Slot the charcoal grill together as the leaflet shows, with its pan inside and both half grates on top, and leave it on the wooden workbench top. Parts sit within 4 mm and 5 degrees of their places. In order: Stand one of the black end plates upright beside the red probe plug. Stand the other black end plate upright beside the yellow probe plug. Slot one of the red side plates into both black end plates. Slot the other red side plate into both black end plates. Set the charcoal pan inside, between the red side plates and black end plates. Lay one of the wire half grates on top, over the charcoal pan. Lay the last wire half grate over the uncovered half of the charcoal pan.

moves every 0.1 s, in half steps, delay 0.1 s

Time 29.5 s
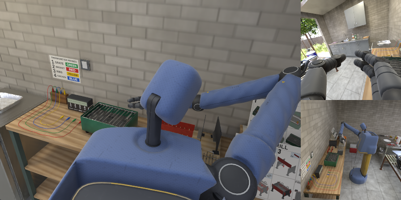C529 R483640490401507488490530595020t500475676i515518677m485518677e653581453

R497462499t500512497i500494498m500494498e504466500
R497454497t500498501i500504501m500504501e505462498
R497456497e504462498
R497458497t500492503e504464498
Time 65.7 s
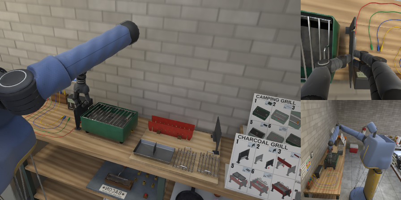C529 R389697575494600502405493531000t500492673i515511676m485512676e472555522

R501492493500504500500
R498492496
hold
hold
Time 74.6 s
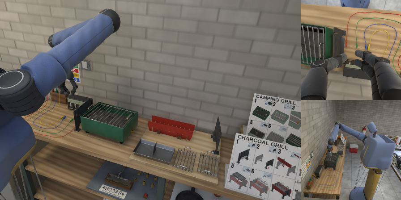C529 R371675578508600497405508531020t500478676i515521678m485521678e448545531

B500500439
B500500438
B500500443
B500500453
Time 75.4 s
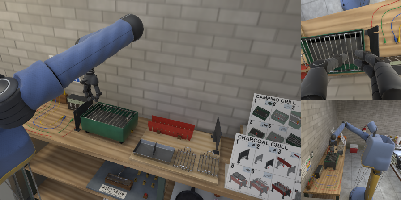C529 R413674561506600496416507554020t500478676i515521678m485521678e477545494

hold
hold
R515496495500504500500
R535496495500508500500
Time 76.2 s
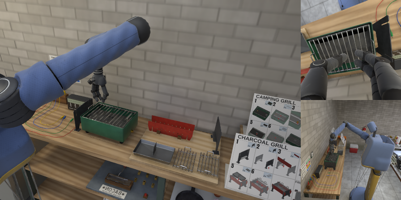C529 R429674559504600494425507565020t500478676i515521678m485521678e485546487

R609492485497536503500e558516437
R602492483497536503500e552518440
R598492483499536503500e547516442
R593492483500538504500e545518443
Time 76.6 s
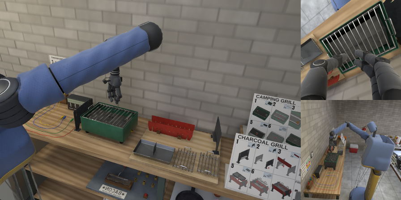C529 R453673556498600492445506583020t500478676i515521678m485521678e498549473

R591494484500538504500e541520445
R589496485501536502500e536520449
R585494484501536502500e532520453
R583492485502536504500e530520454
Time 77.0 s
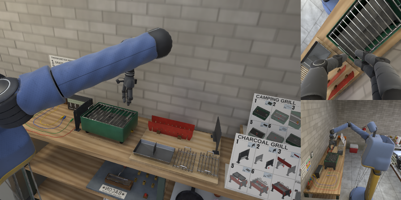C529 R474672553493600494471504596020t500478676i515521678m485521678e507552460

R580494484502536504500e528522455
R580494484502536504500e526522456
R579496485502536504500e523522459
R579496485502536504500e522520460
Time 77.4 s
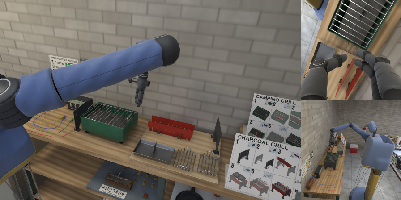C529 R492671549488599497498503600020t500478676i515521678m485521678e514555448

R578494483503536503500
R578494483503536501500
R576494484503538501500
R574494485503538503500e515518465
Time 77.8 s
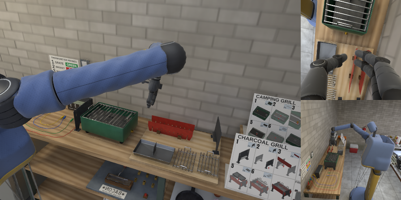C529 R510671546485599502526501597020t500478676i515521678m485521678e518559438

R575496482503536503500e514516463
R577496481505536502500e514520468
R577496481504536500500
R575496482504536500500
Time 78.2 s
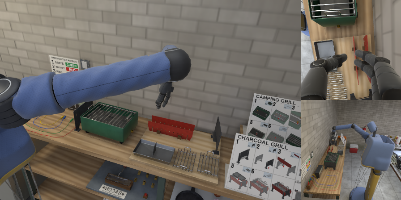C529 R528671543484598510552500585020t500478676i515521678m485521678e522563430

R575496482505536502500
R577496481505536502500e508518474
R577496481504536500500e506514480
R576496479504538500500e507518477
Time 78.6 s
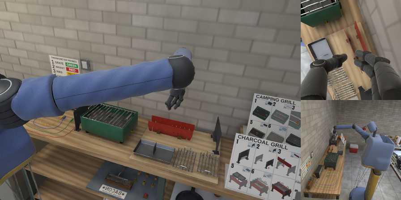C529 R546671539486598517573499568020t500478676i515521678m485521678e524567422

R578496479506538499500e507518482
R581498480505536498500
R583498481505536498500
R583500481505536498500
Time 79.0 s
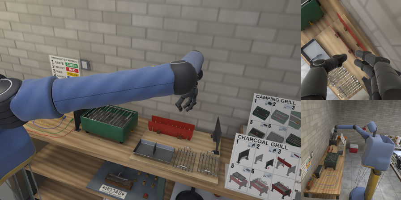C529 R564671535491597523589497545020t500478676i515521678m485521678e526569416

R587500479505536498500
R590500480505536498500e501514508
R594500480505538498500e499510513
R596500479505538496500
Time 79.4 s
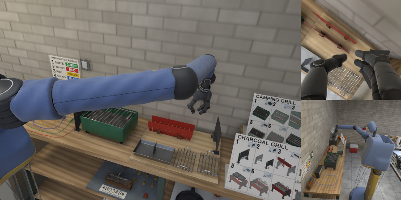C529 R585672531499596528598496518020t500478676i515521678m485521678e527573414

R602504479505536496500
R607504479505534496500
R596504479503530497500
R579500485503524497500
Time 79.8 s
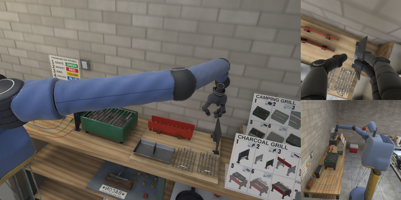C529 R609673526507595530600495491020t500478676i515521678m485521678e526576419

R552500490502516495500
R528498494502510495500
R509496496501506497500
R501496497
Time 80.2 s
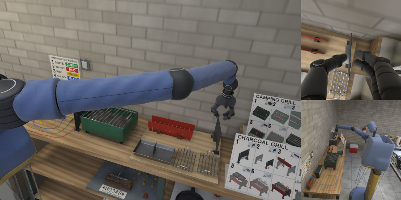C529 R620674524512594531598494480020t500478676i515521678m485521678e525579425

hold
hold
R495496498
hold
R495498498
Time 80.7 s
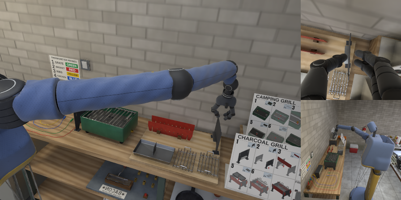C529 R621674524512594531598494480020t500478676i515521678m485521678e525579426

R496512500
R494530501
R493550499
R492564497t500503500i500496500m500496500
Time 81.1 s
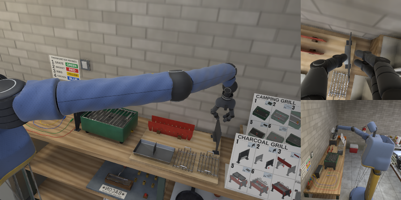C529 R620679524512594530598494480020t500478676i515521678m485521678e525581426

R494558496502502499500t500504500i500495500
R494546496i500495500m500496500
R494532496t500504500i500495500m500495500
R495522498t500504500i500495500
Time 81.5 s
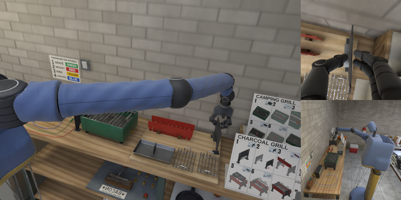C529 R620692524513594531598494479012t500482676i515516678m485517678e526588426

R495510498i500495500m500495500
R496500500500500500500t500504501i500495500m500495500
R495496498t500504501i500500499m500495500
Rt500504501i500501500m500500499
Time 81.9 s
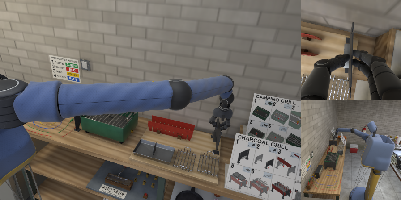C529 R620695524513594531598494479003t500486677i515511678m485512678e526591426

Rt500501500i500499500m500499500
Rt500508496i500491498m500492497
Rt500516491i500485494m500485494
Rt500521488i500481492m500482492
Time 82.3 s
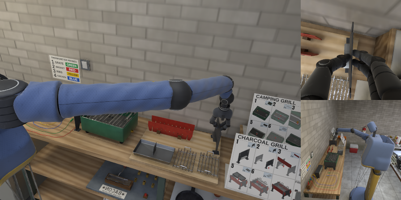C529 R620695524513594531598494479000t500489676i515510678m485511678e526591426

R495492498i500483492
R495478498t500520489i500482492m500483492
R488458499500498500500
R470432502500492500500
R449412503500484500500
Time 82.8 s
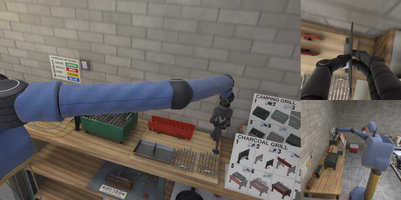C529 R620692524512594531598494480000t500490676i515509678m485510678e526589425

R424404505500478500500e504456465
R403406508500474500500e504460463
R391416511500470500500e502468471
R384426514499468503500e500474476
